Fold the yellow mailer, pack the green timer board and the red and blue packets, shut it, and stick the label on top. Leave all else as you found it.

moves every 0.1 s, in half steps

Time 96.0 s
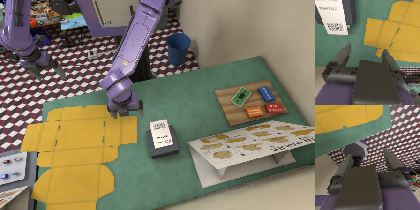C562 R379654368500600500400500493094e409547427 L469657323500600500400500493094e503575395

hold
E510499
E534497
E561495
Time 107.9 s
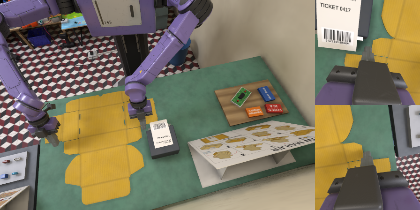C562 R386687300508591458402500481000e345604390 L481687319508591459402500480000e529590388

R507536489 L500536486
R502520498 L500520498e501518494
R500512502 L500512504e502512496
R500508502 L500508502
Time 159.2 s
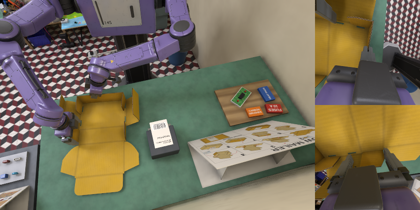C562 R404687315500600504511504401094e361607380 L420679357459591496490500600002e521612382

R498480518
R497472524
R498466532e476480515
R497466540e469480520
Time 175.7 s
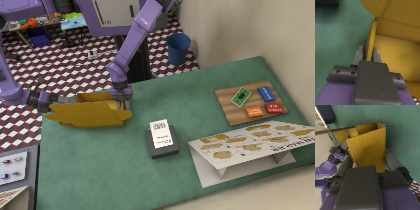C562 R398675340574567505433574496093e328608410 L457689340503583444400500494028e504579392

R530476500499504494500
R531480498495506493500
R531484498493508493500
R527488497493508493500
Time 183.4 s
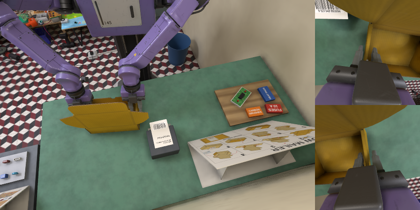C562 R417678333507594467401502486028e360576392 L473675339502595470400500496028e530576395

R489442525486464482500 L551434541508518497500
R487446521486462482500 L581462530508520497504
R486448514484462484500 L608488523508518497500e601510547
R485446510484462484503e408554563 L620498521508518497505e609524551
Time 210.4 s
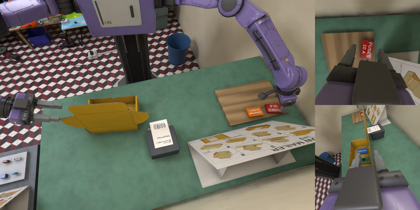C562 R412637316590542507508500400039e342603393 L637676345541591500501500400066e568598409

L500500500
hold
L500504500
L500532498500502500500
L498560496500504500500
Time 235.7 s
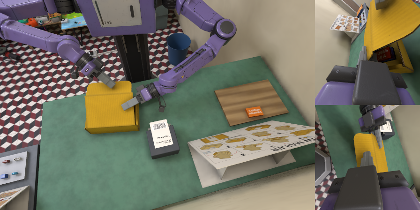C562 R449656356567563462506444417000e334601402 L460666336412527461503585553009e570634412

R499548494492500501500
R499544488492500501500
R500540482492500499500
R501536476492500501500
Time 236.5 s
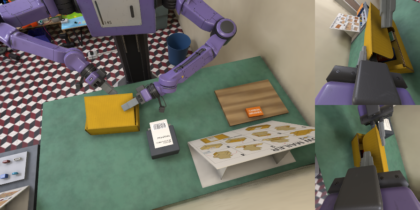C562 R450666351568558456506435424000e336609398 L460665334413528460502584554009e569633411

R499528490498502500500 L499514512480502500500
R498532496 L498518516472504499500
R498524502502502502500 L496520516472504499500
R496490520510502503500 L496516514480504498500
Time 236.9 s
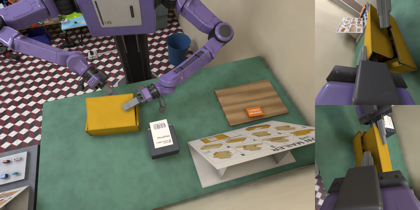C562 R450671351568559456506436424000e336612398 L460668336413521456503592539009e569640415

R494452534516502502500
R491422521520500502500
R489422495524500503500e500430516 L499506506500502500500
R484448450526500503500e514448500
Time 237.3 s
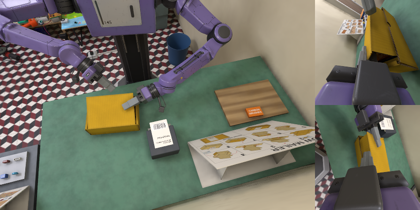C562 R448658353567565463506446416000e335602400 L460668337412520456504593536009e569643417

R480480419526500501500e516476488
R481514425522500501500
R487532454516500500500
R494528483
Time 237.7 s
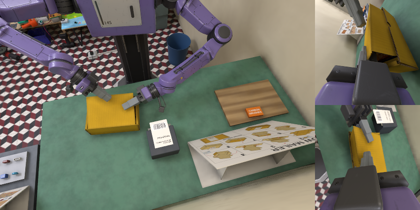C562 R445661342567569472507457410000e338600398 L460668337412520456504593536009e569643417

R497514496504500500500
hold
hold
hold
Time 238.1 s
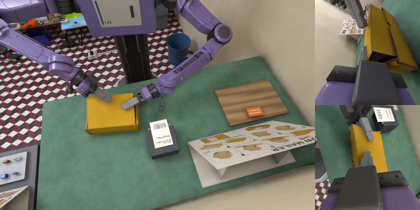C562 R445662342566570473507458410000e338601397 L460668337412520456504593536009e569643417

L500504500502500500513
L508502503
L538492517500500500500
L572484535
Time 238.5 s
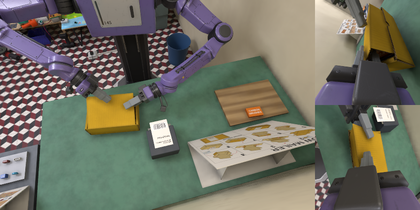C562 R445662342567569473507458410000e338601397 L464668338412521456504593536022e570643418

L597476548
R502504502 L597474550500500498500
R501516508 L568476534500500484500
R501532512 L536480516502500468500
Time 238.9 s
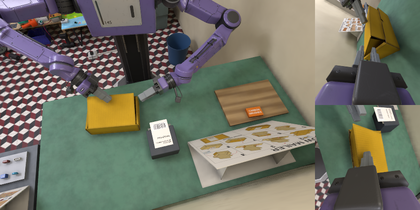C562 R445663343566570472507458410000e338601397 L479664346414525456509593536022e579637432

R498542514 L516480502503498458500
R498546514 L512482497503494456500e508428483
R499540510 L515484496503490458500
R499532508 L517488494503486462500
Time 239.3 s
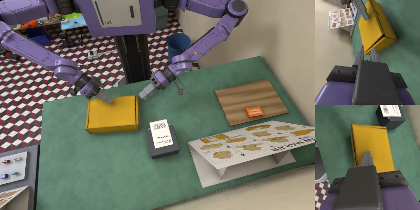C562 R445670345566570472507458410000e339603396 L481661346425547453531587539022e581623430

R500522504 L520494488504478468500
R498508502502500500500 L520502484505472474503
R494474497510500501500 L523508481504464484500
R483442494520500502500 L525512477503458490500
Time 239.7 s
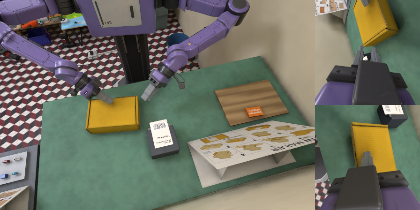C562 R444670345566571475507461408000e339603396 L485661343442559443536581547025e581620427

R460434483526500501500 L525516477503456494500
R435450472528500501500e475514525 L525516475502454496500
R414468461528500501500 L523518473502452496500
R403478456528500501500 L523518473502452496503
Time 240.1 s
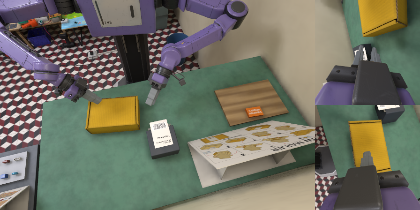C562 R432661340565575487507477403000e335604400 L489664338462561430523579557025e579622424

R401480456528498501500 L523518473502452496500
R401480456528500501500 L525520475502452496500e477522461
R401480456528500503500 L523520475502452496500e469524454
R406480458528500503500 L519522474502454496500e466524451
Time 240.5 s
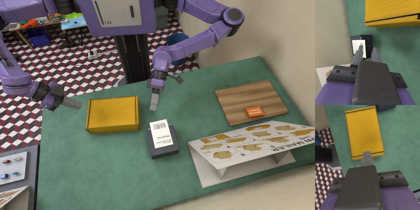C562 R415658332565576500507494400000e333604402 L494668334485563423507578562028e575625417

R435486472 L518522472503454494500e460522447
R467494486 L516524472503454494500e454520444
L513524473502454496500e450522446
L509522475502458496500e450522450
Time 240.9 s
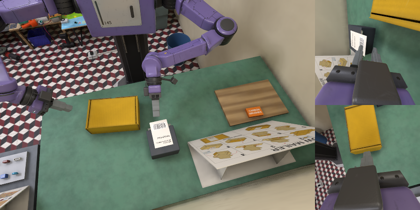C562 R409656329564577504507500400000e334604401 L496672328509564423491577563028e568629408

L506516483502470498500
L501510490502484498500
hold
L500502500500498500500
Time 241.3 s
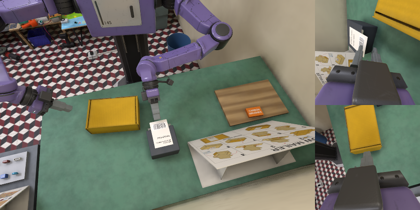C562 R408656329564577504507500400000e335604401 L496674326517564425485577563028e563631403

hold
hold
hold
L503500490
R500498500 L506500481
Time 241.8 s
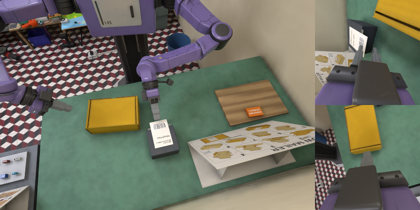C562 R408656329564577504507500400000e335604401 L497674326517564425485577562028e563631403

L509502473500498500500
L510504471
L510504471
L507500475
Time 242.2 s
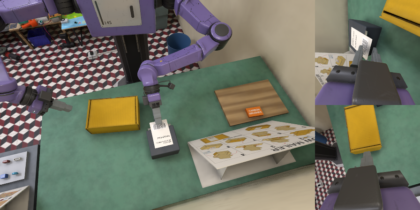C562 R408656329564577504507500400000e335604401 L498674321518564426485577562028e562630402

L504492484
L503484494500500500497
L500480498
L502480498500500500487
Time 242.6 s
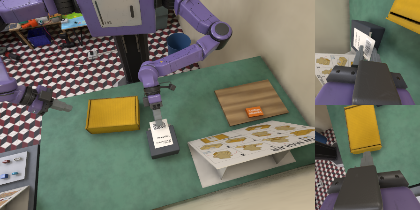C562 R408656329564577504507500400000e335604401 L499672319518564426485577562025e562629402

L500484498500500500500e500500500
L500486500
hold
L500496500
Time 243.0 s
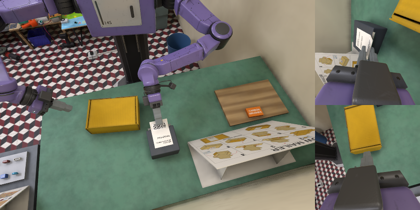C562 R409656329564577504507500400000e335604401 L499670319518564426485577563012e562629402

hold
L500500500500500500488
L500500500
L500498500
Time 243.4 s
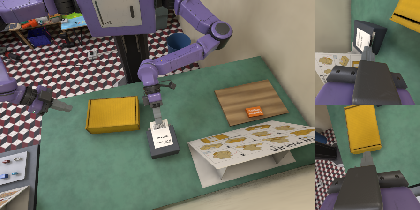C562 R408656329564577504507500400000e335604401 L499670319518564426485576563000e562629402

hold
hold
hold
L499478506
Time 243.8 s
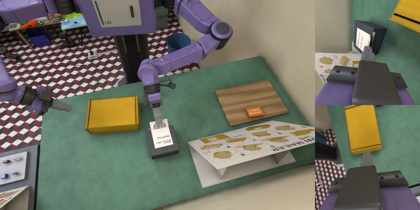C562 R408656329564577504507500400000e335604401 L499669319518564426485576563000e562629402

L496456516
L492434531500500500500
L488422545500502500500e509478505
L478422552500504500500
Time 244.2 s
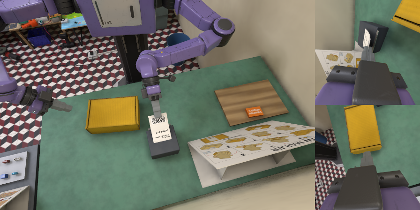C562 R408656329564577504507500400000e335604401 L498659323517564425485577562000e563625402

L461432554500508500500
L434450546500508498500
L409472537500508498500e447486453
L391488531500508498500e426494443
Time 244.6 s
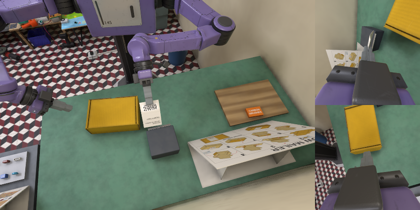C562 R409656329564577504507500400000e335604401 L488650332514564424488577563000e560621398

L384496526500508500500e418500444
L382496526500508500500e408492444
L382496526500508500500e403492450
L382498524500508500500e402496458
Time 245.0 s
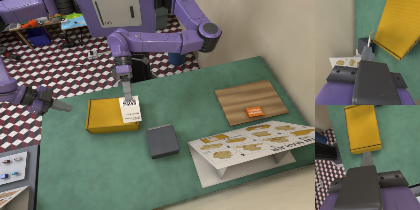C562 R409656329564577504507500400000e335605401 L467649337511564424492577563000e544620388

L383498520500508502500e399498466
L388506509500508502500e405498472
L398512498500508500500e410506481
L428508493500506500500
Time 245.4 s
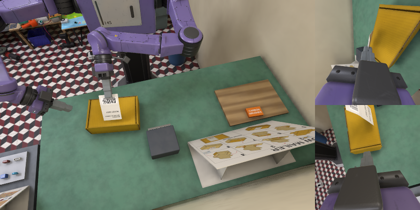C562 R408656329564577504507500400000e335604401 L446650339507564424494577564000e526620383

L462504495
L488504499
hold
hold
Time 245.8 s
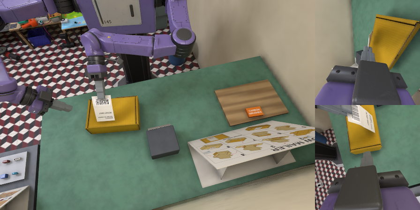C562 R409656329564577504507500400000e335603401 L441650338506564424495577564000e521620382

R500500500
hold
L502502500
L504514498
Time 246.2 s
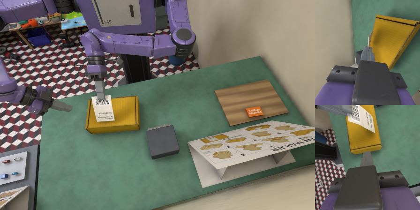C562 R408656329564577504507500400000e335603401 L441650338506564423495577564000e522620382

L504526498
L502530500
R506502499 L502526504
R541510497502500500500 L500528516e500516502
